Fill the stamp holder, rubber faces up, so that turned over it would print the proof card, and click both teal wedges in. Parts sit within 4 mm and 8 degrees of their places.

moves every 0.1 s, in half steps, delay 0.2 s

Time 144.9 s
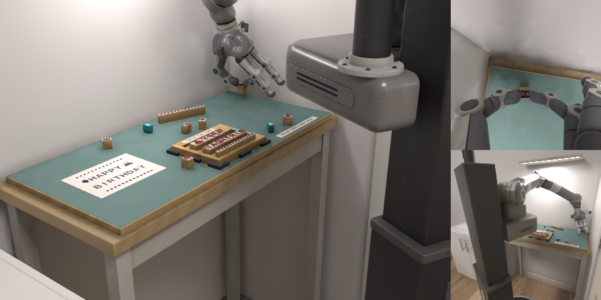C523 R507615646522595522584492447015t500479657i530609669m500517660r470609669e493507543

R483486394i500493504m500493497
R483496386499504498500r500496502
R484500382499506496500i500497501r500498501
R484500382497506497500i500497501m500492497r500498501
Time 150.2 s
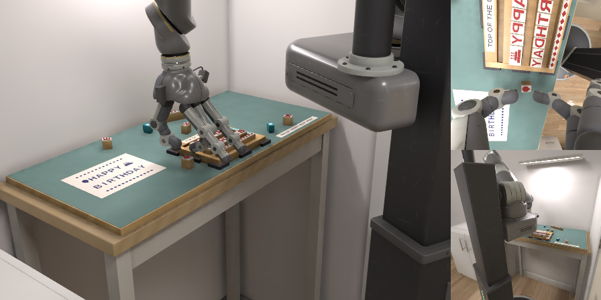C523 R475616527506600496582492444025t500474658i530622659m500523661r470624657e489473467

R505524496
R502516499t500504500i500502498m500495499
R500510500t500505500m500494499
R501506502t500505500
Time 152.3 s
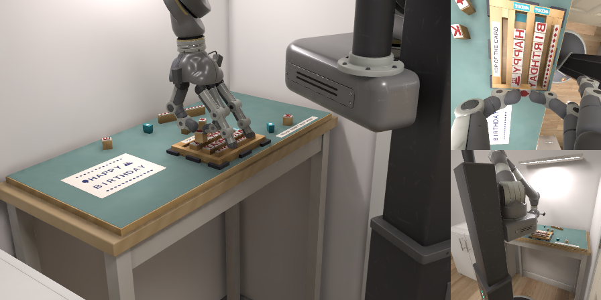C523 R484610542508600494582490443014t500479658i530605672m500516660r470600674e490469479

R545504581i500495502r500497501
R532504559499504498500i500495502
R517504530
R505504511
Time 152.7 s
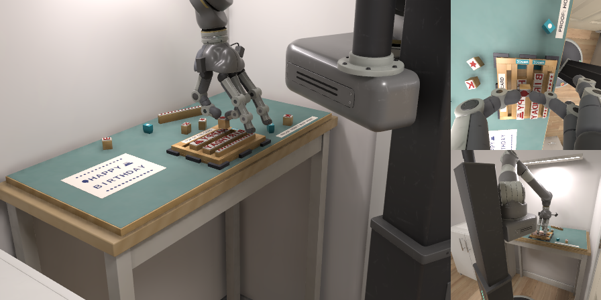C523 R496611563509599492579488439014t500479658i530598675m500516660r470595676e488473497

hold
hold
hold
R502510499499500498500
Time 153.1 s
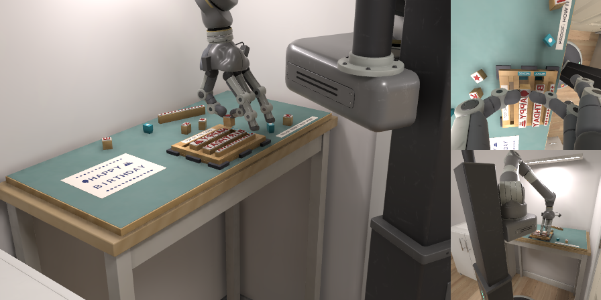C523 R498612567510599492578488438014t500479658i530595676m500516660r470594676e488474501

R500522500497498497500
R500522500
R499516498500500500500
R499510498503500503500e497504497
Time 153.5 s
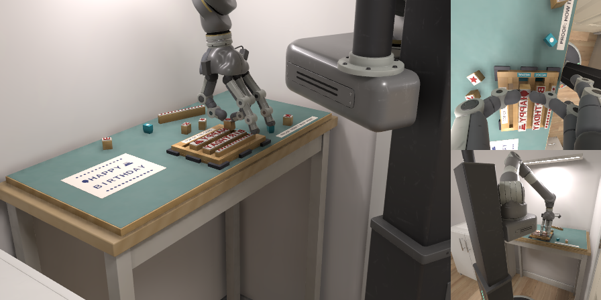C523 R498614567511599491578486439014t500479658i530595676m500516660r470594676e486476502

R499504498506500507500e503494495
R499504498507500510500
R501504496508500512500
R503506497507500508500
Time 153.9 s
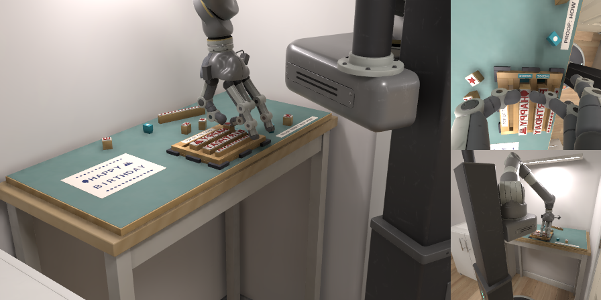C523 R497616566508600494578490439014t500479658i530595676m500516660r470594676e486477502

R501506496t500504498m500494497
R499506498t500501499m500498499
R500504500t500499500m500501500
Rt500498500m500502500
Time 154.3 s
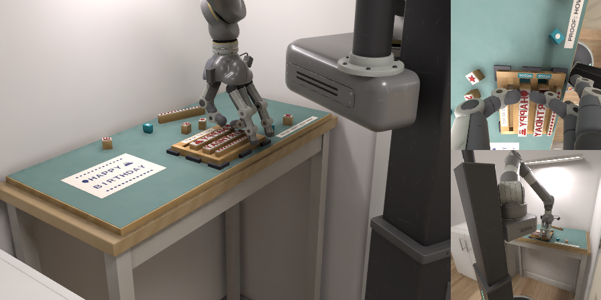C523 R497618566503600498579496438014t500479658i530595676m500516660r470594676e488475502

R500500500t500497500m500503500
Rt500499500i500511494m500503500r500511494
Ri500517491r500517491
Rt500501500i500517490r500517491
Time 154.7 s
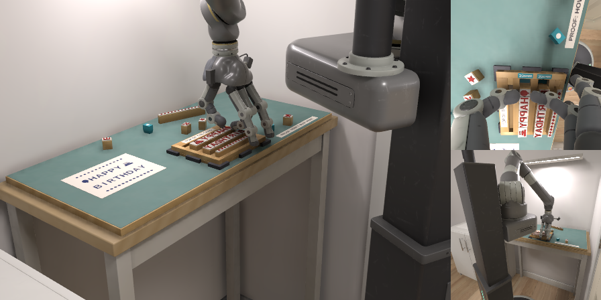C523 R497618566503600498579496438018t500477658i530595676m500518660r470594676e487475503

R500490500i500515490r500516490
R500480500t500497500i500513490m500504500r500514489
R499468502500498500500t500488501i500510492m500513500r500511491
R495464506500494500500t500484505i500507495m500520509
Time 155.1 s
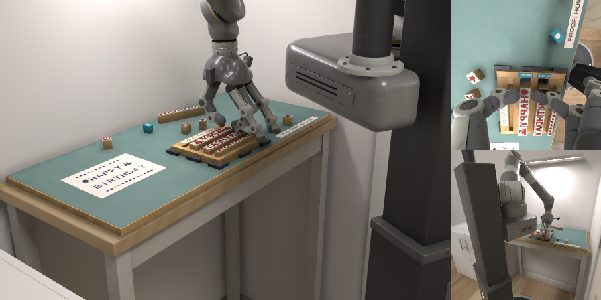C523 R497617566503600498579496438019t500477658i530615664m500520660r470615665e488474502

R488466514503486497500t500480514m500521516
R482476524505480496500t500472517m500525516
R476488530505474496500t500469513m500527509r500501499
R472496533505472496500t500469506m500528503
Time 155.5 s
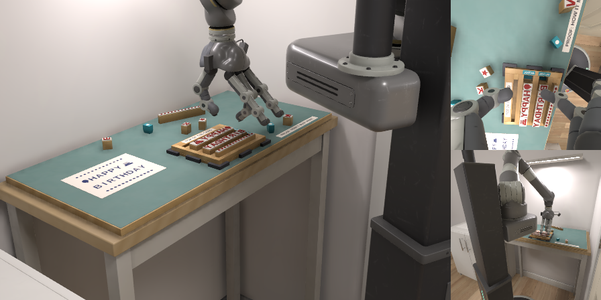C523 R496610568504600499583496445059t500460667i530625657m500542672r470624658e490470499

R474500533508470498500t500471501m500528500
R474500533508470498500t500477500m500522500
R474500533508470498500
R474500533508470500500t500492499
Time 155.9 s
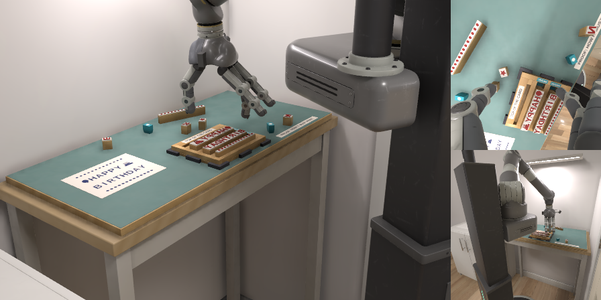C523 R490609575506600505593496464130t500423677i530624657m500577678r470624657e489471500

R474500533508472500500t500497500m500501500
R474498533508472500500
R474500533508470500500
R474500533506470500500
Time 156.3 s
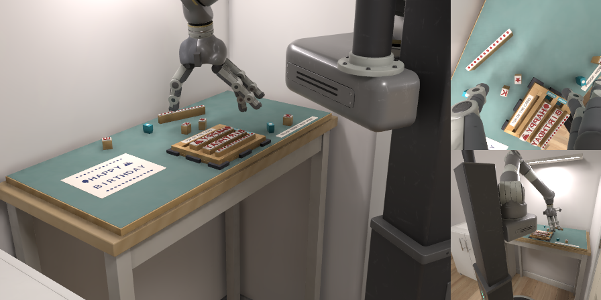C523 R484609583506599512599496485150t500413676i530624657m500586678r470625657e489473502

R474500533507472502500
R476500532509472502500
R476498532509470502500
R474498533507470502500
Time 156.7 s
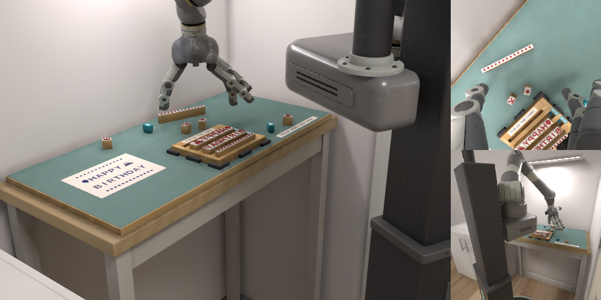C523 R478609590502598518600497508151t500412676i530624657m500586678r470625657e489473506

R475498535507472504500
R475500535507472504500
R476500532507470504500
R476500532507472504500
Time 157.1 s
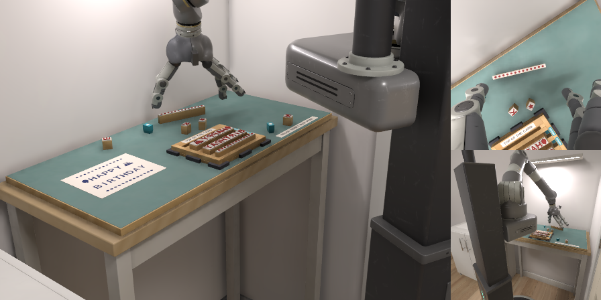C523 R473609598496597523595497530151t500412676i530624657m500586678r470625657e492472512

R479502529505476503500
R483504522505480503500
R489506514503488503500
R495506506501494502500
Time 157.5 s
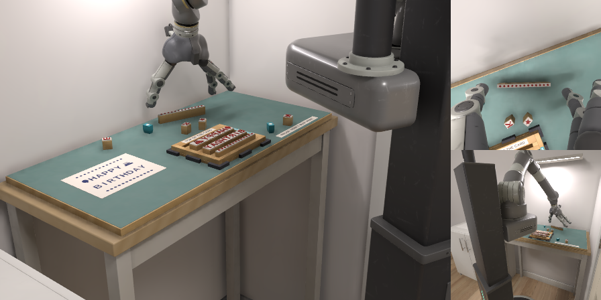C523 R468609605489596526587497549151t500412676i530624657m500586678r470625657e495472520

hold
R500502500
hold
hold
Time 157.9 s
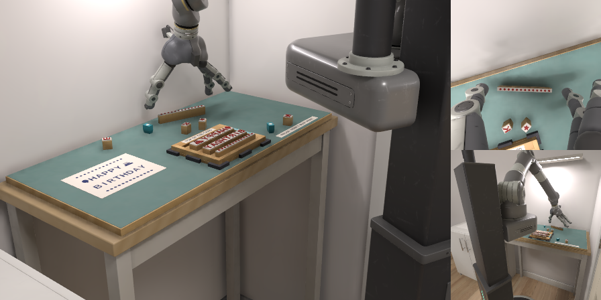C523 R466610606487596526585497552151t500412676i530624657m500586678r470625657e497472523

hold
R503516497
R504530493
R503532495
R502524499
R500518500
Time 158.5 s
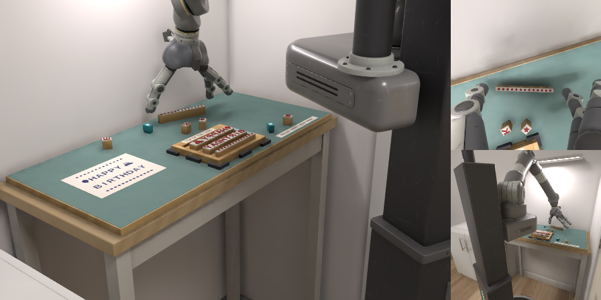C523 R467614605487596526585497552151t500412676i530624657m500586678r470625657e496473524

R499516498501498502500t500504500m500497500
R500512500t500505500m500496500
Rm500496500
R500502500t500503499m500496499
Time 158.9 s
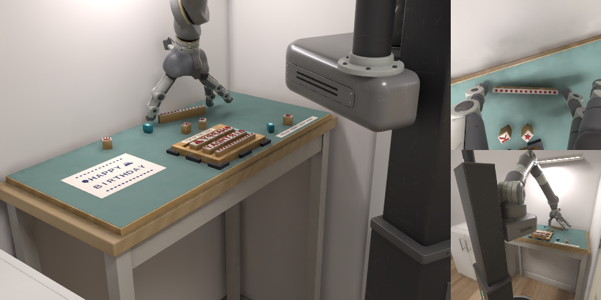C523 R467618605487595527585497553149t500413676i530624657m500585678r470625657e496476527

Rt500502499m500496499
Rt500503500m500496500
Rt500503500m500495500
Rt500504500m500494500
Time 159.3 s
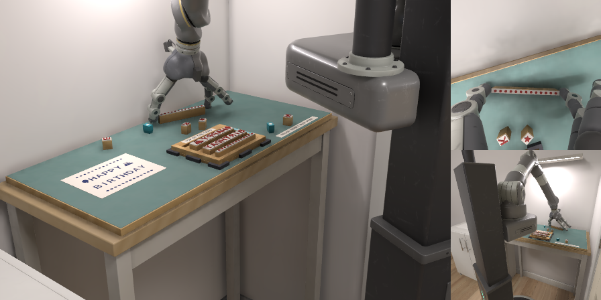C523 R467619605486595527585498553138t500418676i530624657m500579678r470625657e497476528

Rt500500501m500497501
Rt500503501i500498502m500493502r500497503
R500496500t500507502i500494505m500488503r500493506
R500494500t500509502i500493506m500487502r500493506
R500486500t500510502i500492506m500487502r500492506
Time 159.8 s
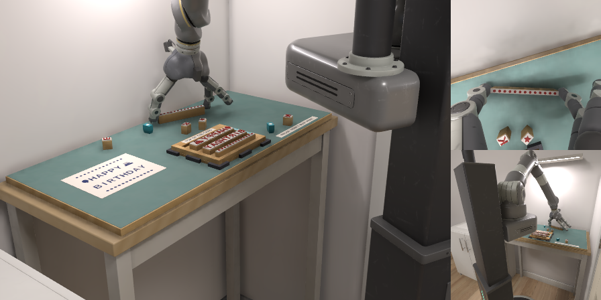C523 R467619605486595527585498553134t500418676i530624657m500576678r470624657e497476528

R502478499i500492506r500492506
R503466495i500492506r500492506
R504460486499498498500i500492505r500492505
R512464463499492498500i500492505r500492505
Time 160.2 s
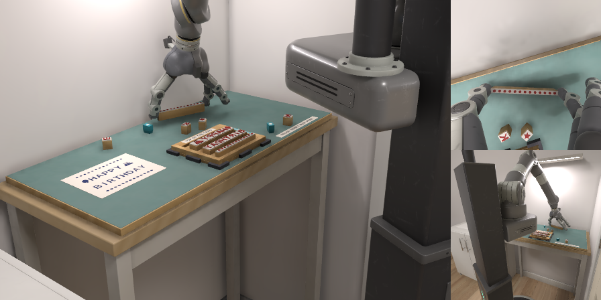C523 R467616605486595527585498553132t500420676i530615665m500575678r470615665e497474527

R521474437497486497500i500492505r500492505
R533486413494482495500i500492505r500492505
R539494399494478495500i500493504r500493504
R539500392494476495500
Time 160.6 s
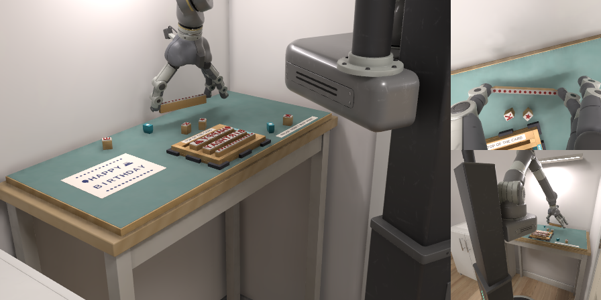C523 R470609597486596525581497558132t500420676i530606671m500575678r470605671e501465521

R539502392494476495500
R535502400494478495500
R531502414494480495500i500498500r500498501
R520504442494486495500
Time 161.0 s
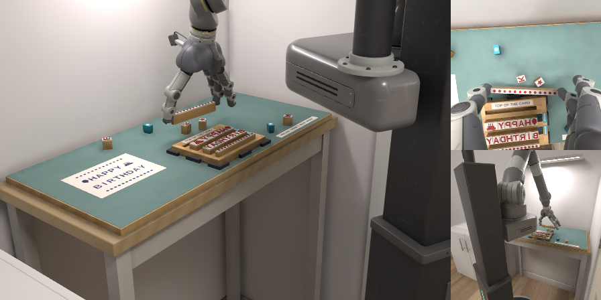C523 R479608571485597519568496573132t500420676i530599675m500575678r470599675e512452518

R512506469i500498501
R505506488498498499500i500497501
R501504498
hold
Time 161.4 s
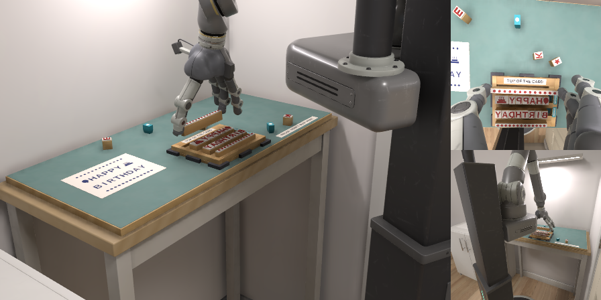C523 R483609560486598515562497578132t500420676i530597675m500575678r470597676e515450517

hold
hold
R498508501500500494500
R496516501500500485500
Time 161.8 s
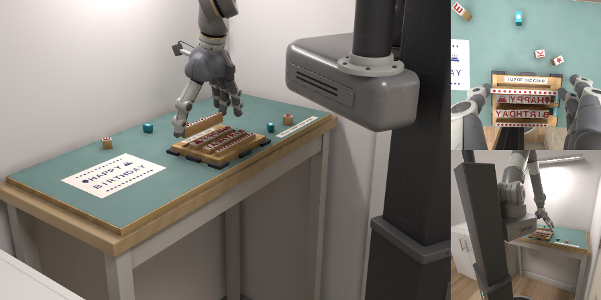C523 R483609560486598515562497579132t500420676i530594676m500575678r470597676e515451518

R494516500502500485500
R496514501502500491500
R502514501501500498500
R502510501503500503500
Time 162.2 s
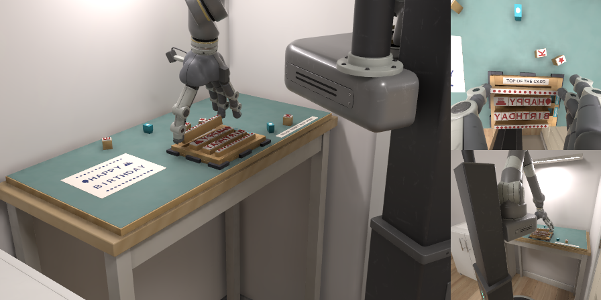C523 R482612560494599515561491579132t500420676i530594676m500575678r470597676e505455509

R499506498506500507500
R501504496507500510500
R507504494510500512500
R507502496510500512500
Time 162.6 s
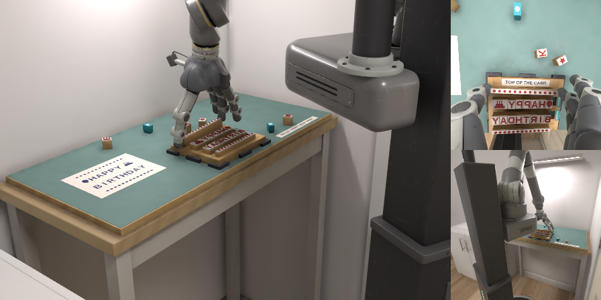C523 R482615560491598518561491578132t500420676i530594676m500575678r470597676e505456512

R503500495507498510500
R499502496503498510500
R499502498500500506500
R500504500495500506500
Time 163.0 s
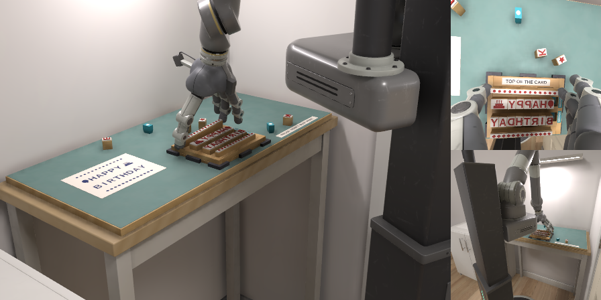C523 R483615559483595524562491578132t500420676i530594676m500575678r470597676e518454529

R501502502493500506500
hold
R502502501497500503500t500504501m500493501
R500504500t500499500m500499500
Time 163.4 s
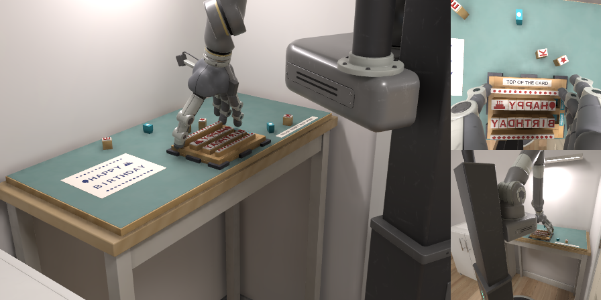C523 R483616559480595522562495578132t500420676i530594676m500576678r470597676e522454534

R501504502t500498500m500501500
Rt500497500m500503500
Rt500497500m500504500
hold
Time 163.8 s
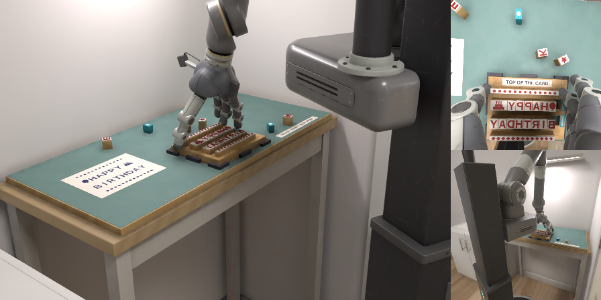C523 R483616559479596521562497578136t500418676i530594676m500577678r470597676e523455536

hold
Rt500501500
Rt500502500
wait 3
R500492500
R500484500
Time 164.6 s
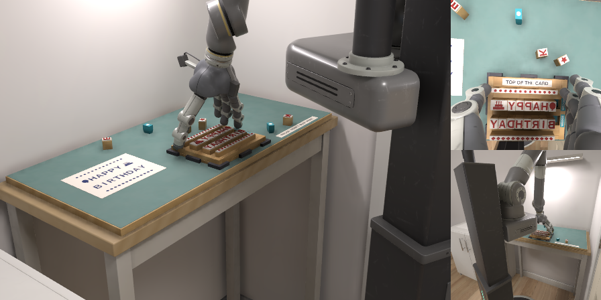C523 R483616559479595521562497578140t500417676i530594676m500581678r470597676e524455536

R499476498500498500500t500499500i500512494m500503500r500510494
R500470500499496498500t500501500i500531481m500496500r500527481
R497472503499484496500t500509500m500488500r500526482
R493480504497468497500t500509500
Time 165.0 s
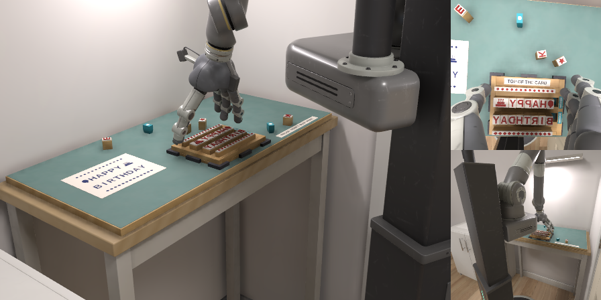C523 R483612559479596520561497579142t500417676i530600674m500582678r470602673e524453533

R490490507496448495500m500488500
R486498510498434492500t500504500m500488500
R483500511499430490500t500504499m500488500
R480500510499428490500t500506499m500488500
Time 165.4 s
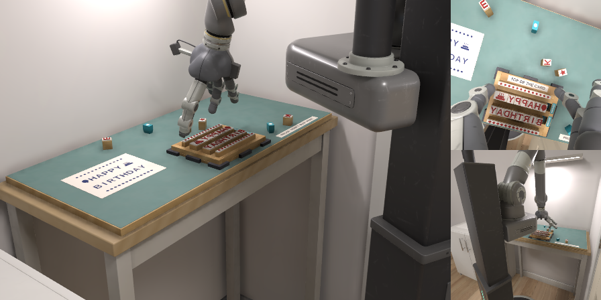C523 R481609560477597512535496594119t500425676i530624658m500567678r470625657e526450530

R481500512502428491500t500509499m500488500
R479500514502428493500t500510500m500488499
R477500513504428493500t500510500m500488494
R475500514504428493500t500510500m500488488
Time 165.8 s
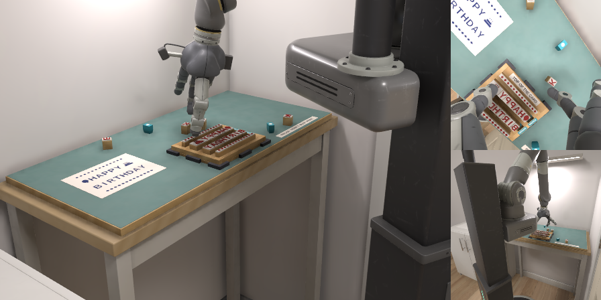C523 R476609563481598500473495596094t500434676i530624657m500551678r470625657e525453535

R473498514506428492500t500510500m500487484
R474500516507428494500t500510500m500489488
R469500515507428496500t500510500m500489494
R470500517509430495500t500512493m500490498
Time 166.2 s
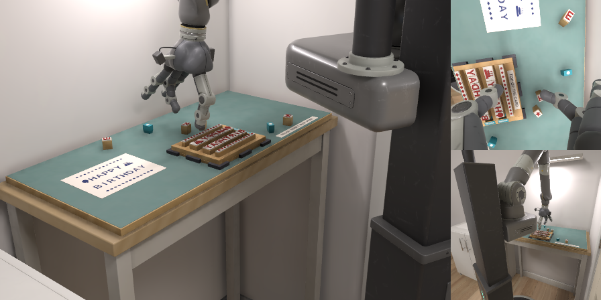C523 R470609566488599496425494566066t500445676i530624657m500534662r470625657e523457538

R466498520510430497500t500512488m500488499
R466500520510428499500t500512484m500494499
R465500523510428499500t500512487m500495500
R464500521509428502500t500509492
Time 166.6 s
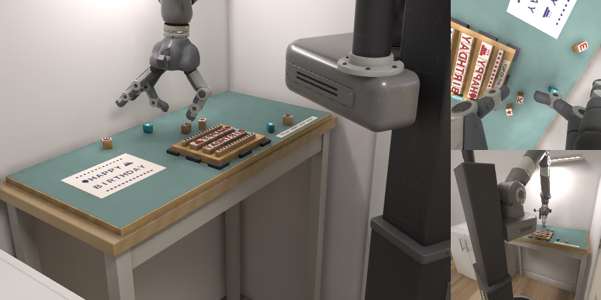C523 R463609570493600498402493516038t500460665i530624657m500522660r470625657e521461542

R461500522509428503500t500507497
R462500526509428503500t500505500
R462500526508428506500t500505501
R462504526506430507500t500507501
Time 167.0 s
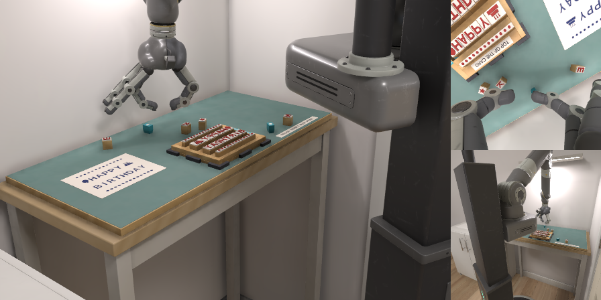C523 R456609575492600500406493468027t500469657i530624657m500520660r470625657e521465545

R467512522506438507500
R472522519506450505500t500505500
R483530511503470503500t500500499m500498499
R493532504501488502500t500501499i500497502m500495498r500497503
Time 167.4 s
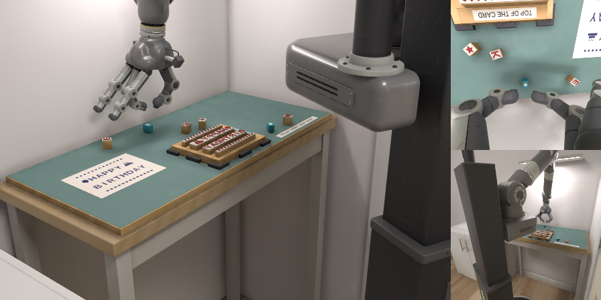C523 R448611580488599500436493423020t500476658i530624657m500520660r470625657e522474554

R498524501i500500499m500499500r500499500
R498514501501500502500t500502499i500498501m500497499r500499501
Rt500502501i500503498m500503501r500502498
R502502499t500502501i500502499m500502501
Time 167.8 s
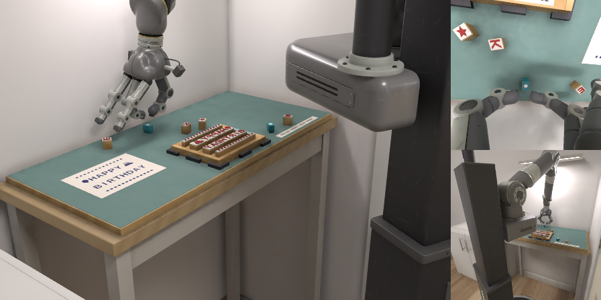C523 R446616581488599500441492420017t500477657i530622658m500517659r470623659e521478556

hold
Rr500502498
R500502500
R503512497
R505520494
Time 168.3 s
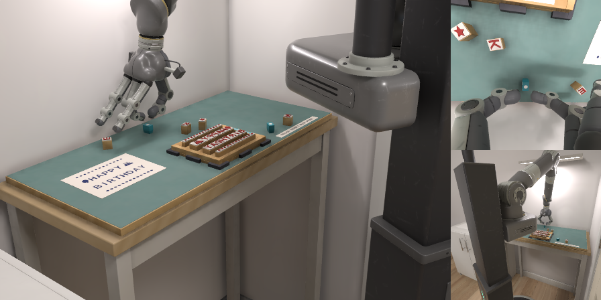C523 R446617581487599500441492420017t500478658i530625657m500519660r470622659e521479556

R503522495500498500500
R501516498t500504500m500496500r500502498
R500510500t500505500m500495500
R500506500t500505500m500495500
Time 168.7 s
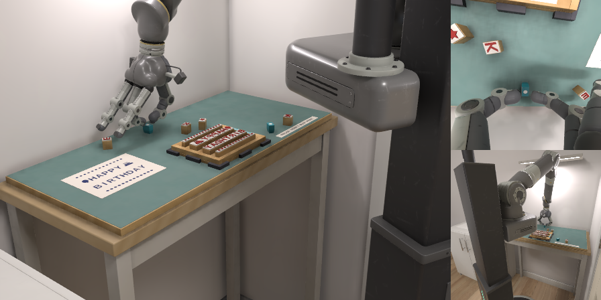C523 R447621580487599499442492419017t500479658i530625657m500519660r470623659e520481557

Rt500504500m500495500
Rt500499500m500499500
Rt500500499i500498502m500496498r500502498
Rt500501498i500495504m500495497r500499501
Rt500503498i500494505m500495497r500497502
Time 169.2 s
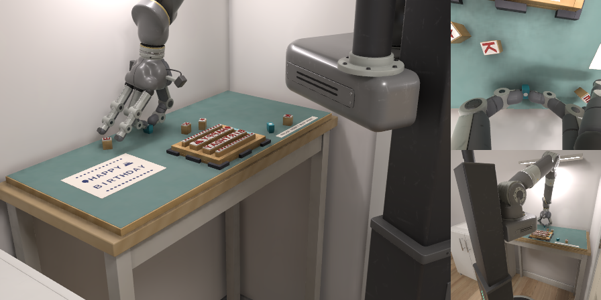C523 R447622580487599500442492419008t500483658i530625657m500514661r470622660e519481557

R500498500i500494505r500496503
R500494500i500492506
R500482500m500496499r500494504
R502468499t500503499i500494504r500493505
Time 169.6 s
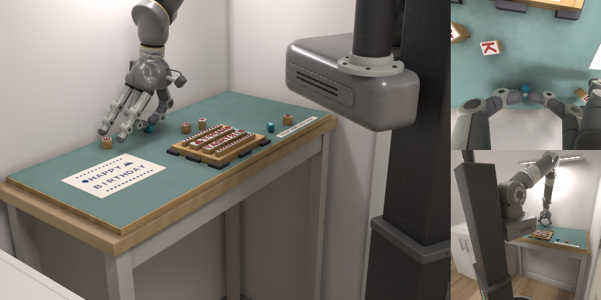C523 R447622580487599499442492419007t500482657i530619662m500513659r470618663e519481557

R508454491t500504499i500493504m500494498r500492505
R519450480t500505498i500492505m500493497r500492505
R539466455501500498500i500492505m500492496r500492505
R552490437i500492505r500492505
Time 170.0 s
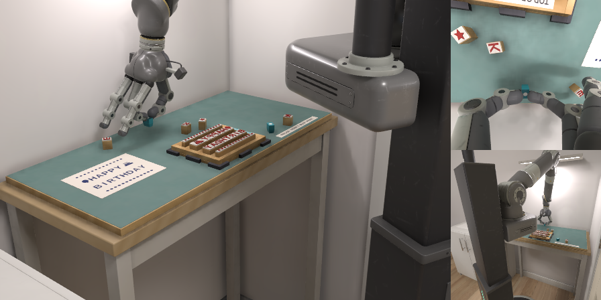C523 R448614579487599500442492419007t500483658i530609668m500513660r470610668e523474554

R547518442502500499500i500492504r500492505
R536536458i500493503r500493503
R519538480499500498500
R507532494i500496502r500497501
